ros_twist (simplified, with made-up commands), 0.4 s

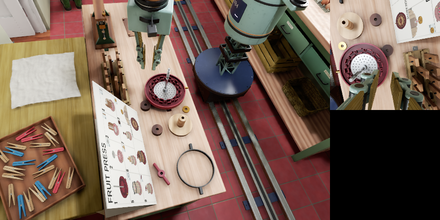R 756 439 237, -1 0 -100, 95 -32 -1, 26. Camera 889 944 816, -21 -45 -87, -96 25 11

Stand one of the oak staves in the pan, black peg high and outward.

twist: {linear: {x: 0.182, y: -0.002, z: -0.113}, angular: {x: 0.00, y: -0.01, z: 0.44}}
gripper: {position: 0.026}
